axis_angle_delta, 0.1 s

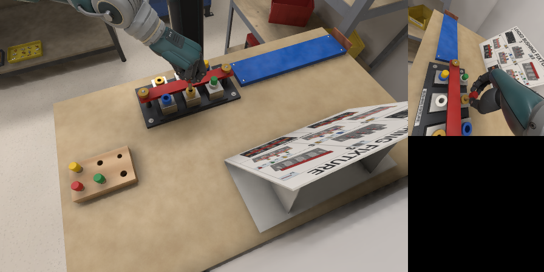R 380 -153 970, 2 4 -100, 50 87 4, 11, tips 15 34 124, 24 60 125, 6 61 125, -10 43 56, -22 42 51. Base. Camera 757 -259 1386, -43 17 -89, 37 93 0

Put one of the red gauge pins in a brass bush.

position: 0.1 0.0 -0.3; gripper: 0.1; thumb: 0.1 1.7 -0.6; index: -0.1 -0.7 -0.2; middle: 0.0 -1.0 -0.4; ring: 0.0 -0.1 0.0; little: 0.1 -0.1 0.0
base: 0.0 0.0 0.0
